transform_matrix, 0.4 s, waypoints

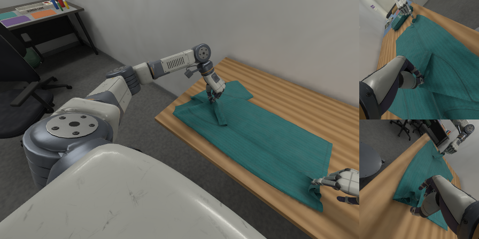R 467 -293 64, 12 0 -99, 2 100 0, 38, tips 15 11 125, 15 85 126, 6 44 74, -9 40 67, -21 39 60. L 577 217 72, 5 0 -100, 1 100 0, 0, tips 15 -40 125, 16 -53 126, 6 -45 63, -10 -43 56, -22 -42 51. Base. Head 39 54. Camera 107 46 561, 46 37 -81, 63 -78 0
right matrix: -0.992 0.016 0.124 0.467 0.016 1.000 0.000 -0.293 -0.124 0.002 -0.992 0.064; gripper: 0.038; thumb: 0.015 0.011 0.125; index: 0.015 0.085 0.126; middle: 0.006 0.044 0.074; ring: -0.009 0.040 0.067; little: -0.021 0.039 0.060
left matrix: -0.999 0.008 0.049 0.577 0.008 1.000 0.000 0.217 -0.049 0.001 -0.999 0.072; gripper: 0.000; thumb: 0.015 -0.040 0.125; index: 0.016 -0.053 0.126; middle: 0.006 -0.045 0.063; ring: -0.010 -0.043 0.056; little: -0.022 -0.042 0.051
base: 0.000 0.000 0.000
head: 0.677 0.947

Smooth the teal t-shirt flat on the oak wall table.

right matrix: -0.994 0.016 0.112 0.472 0.017 1.000 0.001 -0.290 -0.112 0.003 -0.994 0.063; gripper: 0.013; thumb: 0.015 0.028 0.125; index: 0.015 0.065 0.125; middle: 0.006 0.043 0.075; ring: -0.010 0.040 0.067
left thumb: 0.021 -0.081 0.102; index: 0.026 -0.012 0.101; little: -0.021 -0.042 0.051
